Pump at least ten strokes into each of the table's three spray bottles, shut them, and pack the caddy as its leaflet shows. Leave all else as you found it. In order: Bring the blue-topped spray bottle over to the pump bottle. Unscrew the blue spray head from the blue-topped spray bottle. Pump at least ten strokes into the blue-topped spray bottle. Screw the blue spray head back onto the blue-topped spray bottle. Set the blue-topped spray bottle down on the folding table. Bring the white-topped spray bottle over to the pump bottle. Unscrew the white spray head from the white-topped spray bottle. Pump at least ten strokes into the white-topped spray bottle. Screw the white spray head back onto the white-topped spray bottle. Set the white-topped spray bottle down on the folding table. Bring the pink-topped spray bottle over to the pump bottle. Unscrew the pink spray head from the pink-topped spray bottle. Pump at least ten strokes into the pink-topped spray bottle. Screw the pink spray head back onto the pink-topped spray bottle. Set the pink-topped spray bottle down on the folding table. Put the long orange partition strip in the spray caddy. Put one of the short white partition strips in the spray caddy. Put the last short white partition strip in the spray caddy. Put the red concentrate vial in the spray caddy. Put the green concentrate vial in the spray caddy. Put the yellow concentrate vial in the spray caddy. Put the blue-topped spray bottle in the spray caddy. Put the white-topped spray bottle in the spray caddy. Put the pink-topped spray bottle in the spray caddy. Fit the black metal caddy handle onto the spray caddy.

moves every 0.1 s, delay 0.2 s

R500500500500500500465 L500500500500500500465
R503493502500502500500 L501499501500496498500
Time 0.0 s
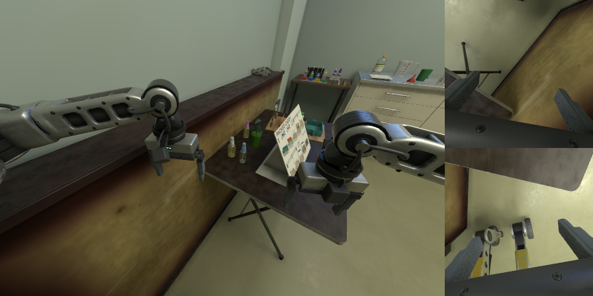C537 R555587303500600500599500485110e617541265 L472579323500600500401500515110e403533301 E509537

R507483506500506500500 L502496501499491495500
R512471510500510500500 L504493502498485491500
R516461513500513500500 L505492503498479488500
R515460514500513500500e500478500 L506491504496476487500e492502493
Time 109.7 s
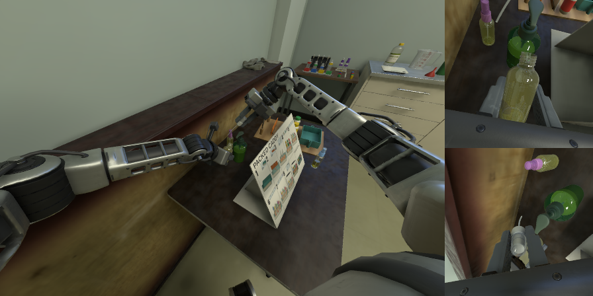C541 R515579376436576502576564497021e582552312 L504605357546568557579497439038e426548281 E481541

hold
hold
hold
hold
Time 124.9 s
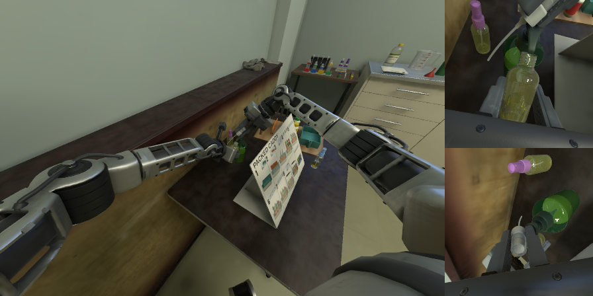C541 R515591377434575502575566498021e582557311 L511610366546568557580497440038e440552283 E481541

R500493500
R500508500
R501521500
R503527500
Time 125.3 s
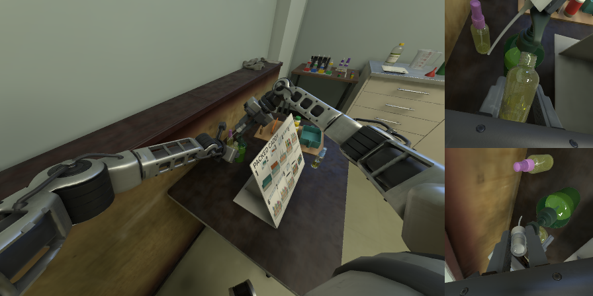C541 R515587377435576502576565498021e582555311 L511610365546568557580497440038e440552282 E481541

R502524500
R501506500 L501502501
R500492500
R499487500
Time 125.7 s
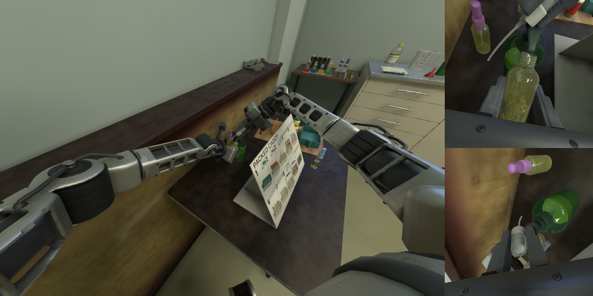C541 R515591377434575502575566498021e582557311 L511610366546568557580497440038e440552283 E481541

R500492500
R501508500
R502521500
R502527499
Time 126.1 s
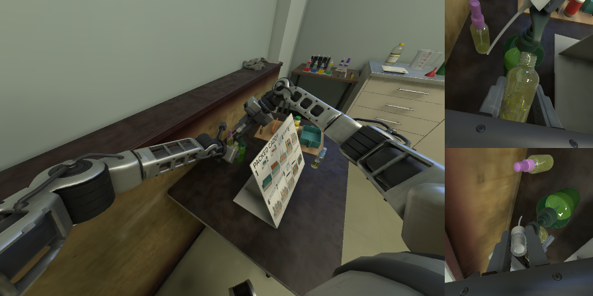C541 R515587377436576502576564498021e582554311 L511610365546568557580497440038e440552282 E481541

R502524500
R501506500
R500492499
R500487499
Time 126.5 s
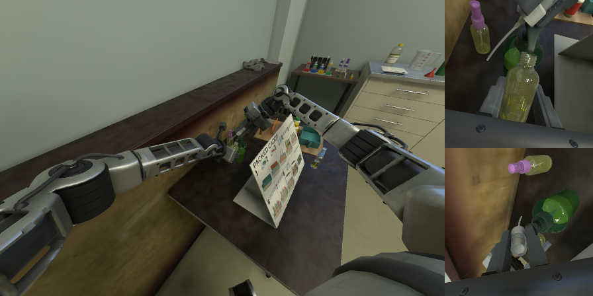C541 R515591377434575502575566498021e582557311 L511610366546568557580497440038e440552283 E481541

R500492499
R500508500
R501521501
R502527500
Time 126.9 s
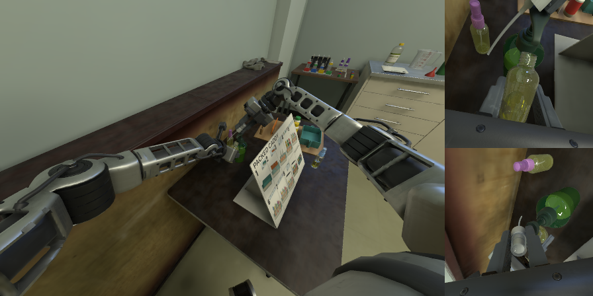C541 R515587376436576502576565498021e582555311 L511610365546568557580497440038e440552282 E481541

R502523500
R501506500
R500492500
R500487500
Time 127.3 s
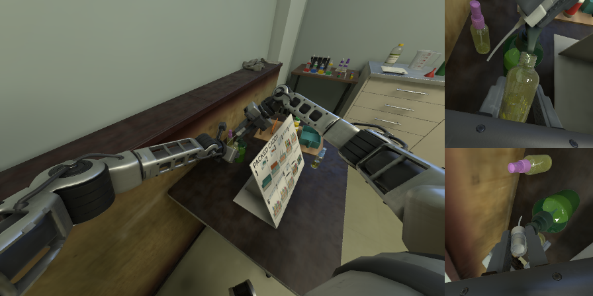C541 R515591377434575502575566498021e582557311 L511610366546568557580497440038e440552283 E481541

R500492500
R500508500
R501521500
R502526500
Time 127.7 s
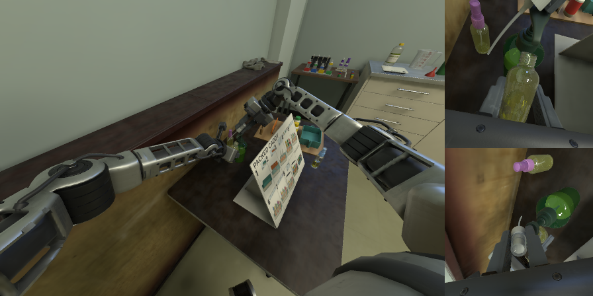C541 R515587377436576502576565498021e582554311 L511610365546568557580497440038e440552282 E481541

R502523500
R501507500
R500492500
R499487500
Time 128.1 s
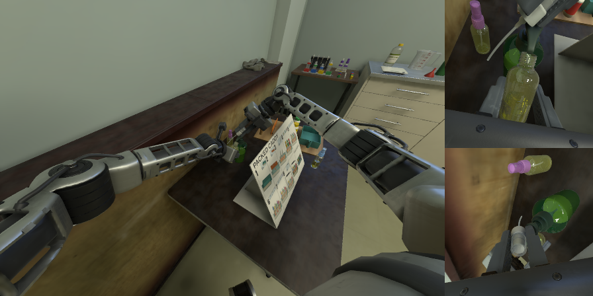C541 R515591377434575502575566498021e582557311 L511610366546568557580497440038e440552283 E481541

R500492499
R501508500
R502520500
R502524500
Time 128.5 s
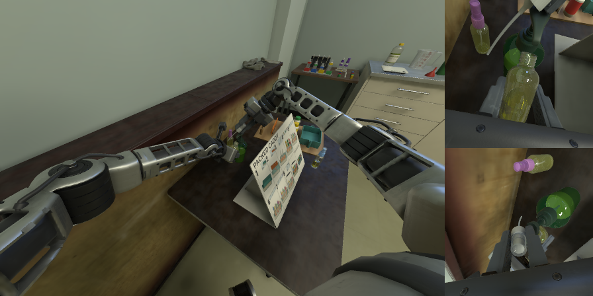C541 R515587376436576502576564498021e582554311 L511610365546568557580497440038e440552282 E481541

R502521500
R502516500
R502514500
hold
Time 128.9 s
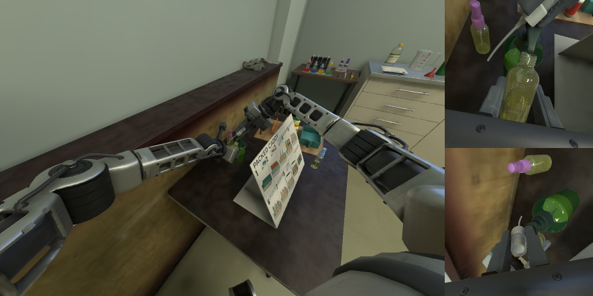C541 R515591377434575502575566498021e582557311 L511610366546568557580497440038e440552283 E481541

hold
hold
hold
hold
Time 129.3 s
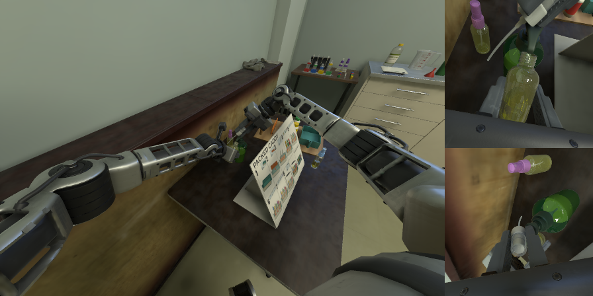C541 R515591377434575502575566498021e582557311 L511610366546568557580497440038e440552283 E481541

hold
hold
hold
hold
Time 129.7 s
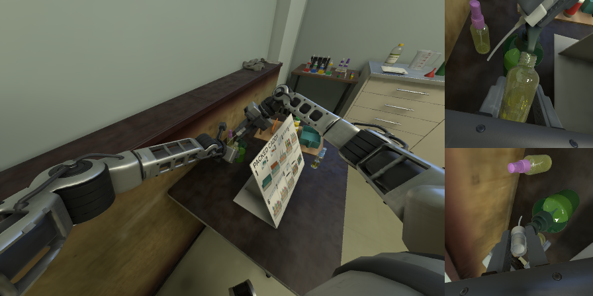C541 R515591377434575502575566498021e582557311 L511610366546568557580497440038e440552283 E481541

hold
hold
hold
hold
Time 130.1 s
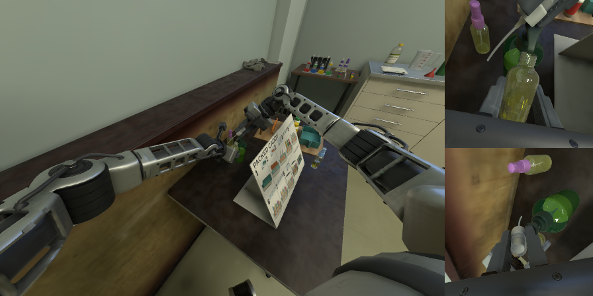C541 R515591377434575502575566498021e582557311 L511610366546568557580497440038e440552283 E481541

hold
hold
hold
L500501501
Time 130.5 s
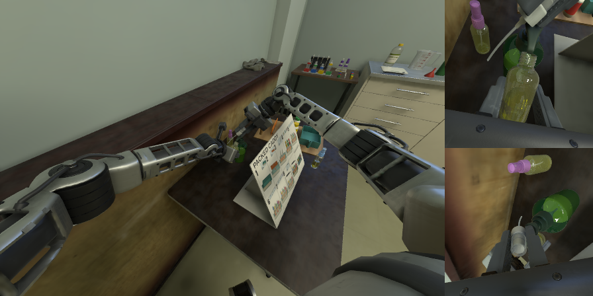C541 R515591377434575502575566498021e582557311 L511610366546568557580497440038e440552283 E481541

hold
R502512500
R501504500
R500494500 L499500500
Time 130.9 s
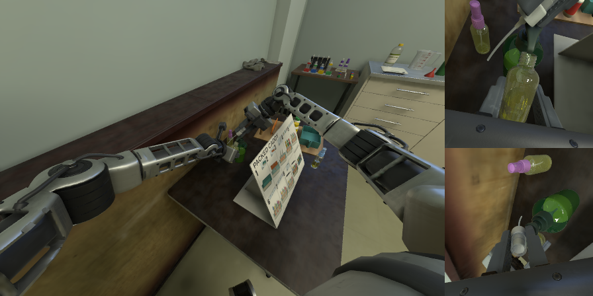C541 R515591377434575502575566498021e582557311 L511610366546568557580497440038e440552283 E481541

R500481500 L492494491
R499470498501499499500 L484488481500501500500
R493463488505494499500 L480482476500503500500
R489461477510489499500 L479477475500506499500
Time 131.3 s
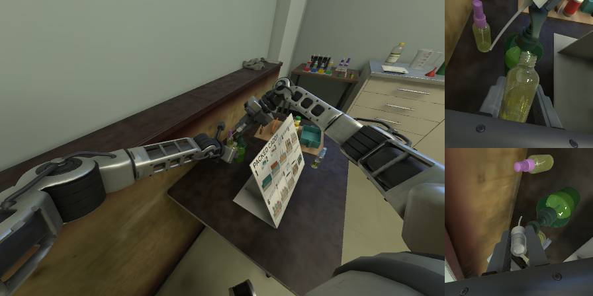C541 R515585376435576502576565498021e582554311 L509608363546568557580497440038e437551282 E481541

R487463469513485499500 L478471475501511499500e457478490
R486464465514483499500 L476466474502515498500e457475487
R485465464515482498500 L475463473502517497500
R484465464515481498500 L475462473503517497500
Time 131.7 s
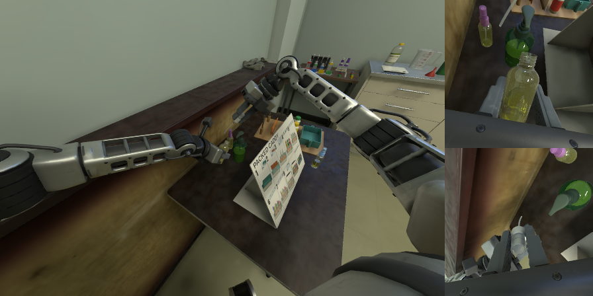C541 R510568366436577503576561522021e586550310 L499597352553567552572498430038e418544279 E481541

R484465464514481498500 L475463474504517497500
R484465464514481498500 L475462474505517496500
R484465464514481499500 L475462473506516495500
R484465464515482499500 L476463474506515494500
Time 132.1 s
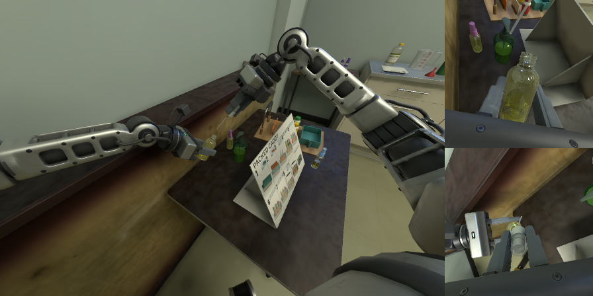C541 R504553350438578503566550555021e589546310 L488580340567561541553499415038e401538270 E481541

R484465464515482498500 L480469479505513495500
R484468465514482498500 L485477484504510496500
R484480473510485498500 L492487492
R484492482507490499500 L497496498501502499500
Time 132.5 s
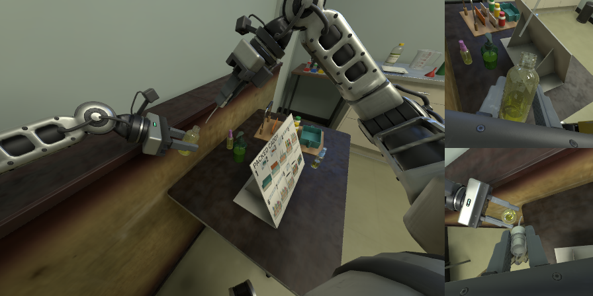C541 R497537334439579504548533581021e585540313 L478566330579553531535504406038e389540259 E481541

R490498491504495500500 L500499500
R497499497501498500500
hold
hold
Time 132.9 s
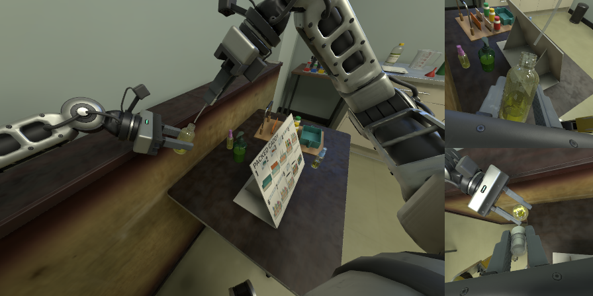C541 R491533327440580504537524590021e579536316 L477564329580552529532505405038e388541256 E481541

hold
R500501500
hold
R500501500 L500500499
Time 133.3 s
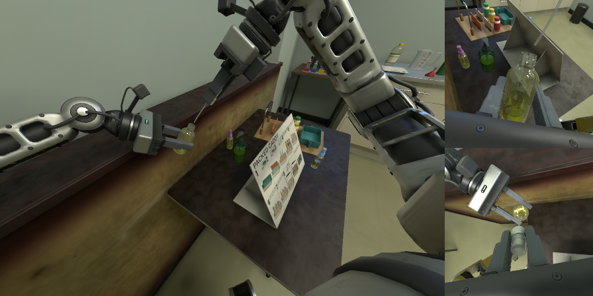C541 R491533327440580504537524590021e579536316 L477564329580552530532505405038e387541256 E481541

hold
hold
hold
hold
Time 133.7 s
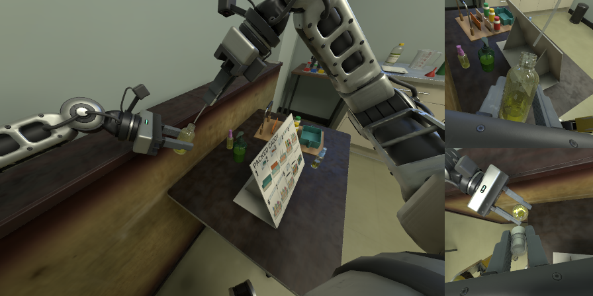C541 R491534327440580504537524590021e579536316 L477564328580552530532505405038e387541256 E481541

hold
hold
hold
hold
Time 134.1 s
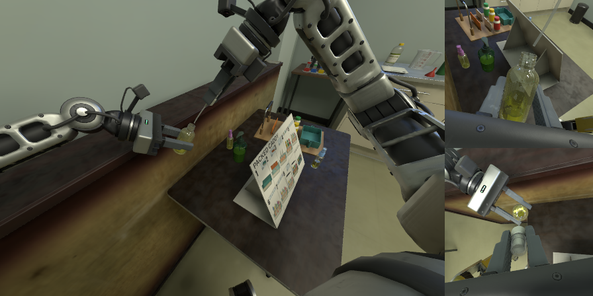C541 R491534327440580504537524590021e579537316 L477564328580552530532505405038e387541256 E481541

hold
R497504500
R493509501
R491512502
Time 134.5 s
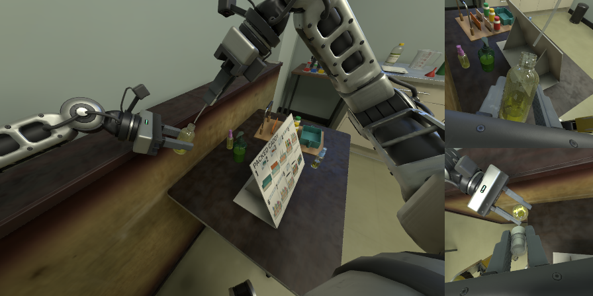C541 R491534327440580504537524590021e579536316 L477564328580552530532505405038e387541256 E481541

R491514502
R490515502
R489516502
R489517501
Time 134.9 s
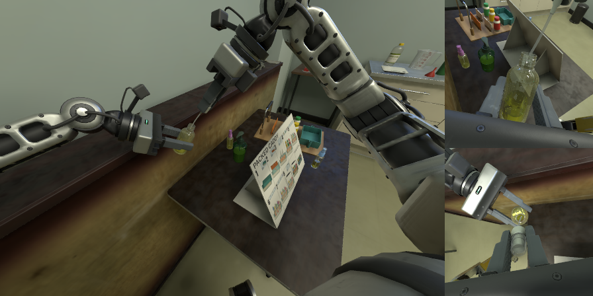C541 R487539327440580504537524590021e578539317 L477564328580552530532505405038e387541256 E481541

R490516501
R491514501
R492511500
R495508500
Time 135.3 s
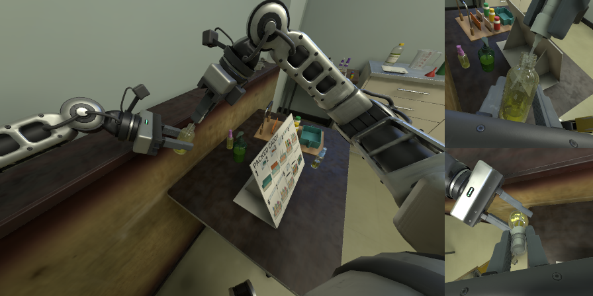C541 R483547328440580504537524590021e575542317 L477564328580552530532505405038e387541256 E481541

R497506499
R498504499
R498503500
R498501501
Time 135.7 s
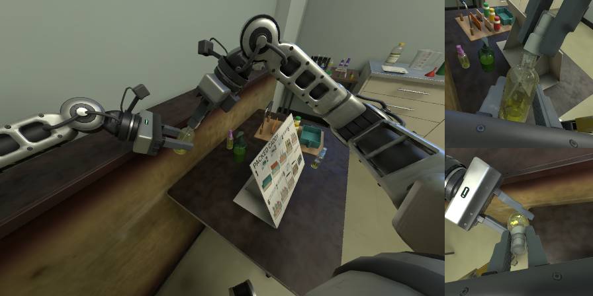C541 R481550328440580504537524590021e574544317 L477564328580552530532505405038e387541256 E481541

R498500503
R498499504
R497499504
R497500503
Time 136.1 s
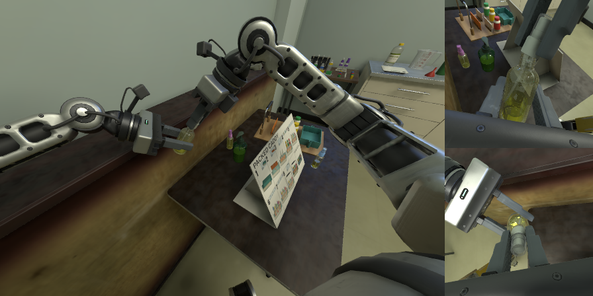C541 R480550329440580503537524590021e574545317 L477564328580552530532505405038e387541256 E481541

R498501503500500500500
R498502502498498498500
R498503501496497496500
R498503500495497496500
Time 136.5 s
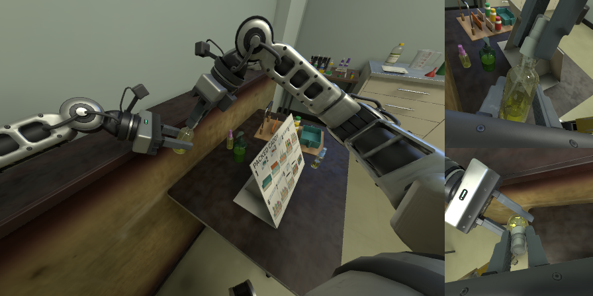C541 R479550329441580501536525590021e572544318 L476564329580551530533504406038e387541256 E481541

R499503499495497496500
R499503498495496496500
R499503498495496496500
hold
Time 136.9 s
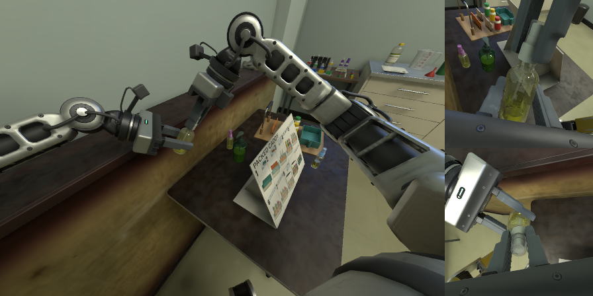C541 R479552329446584492533530589021e569543319 L477564328580552530532504405038e387541256 E481541

hold
hold
hold
hold
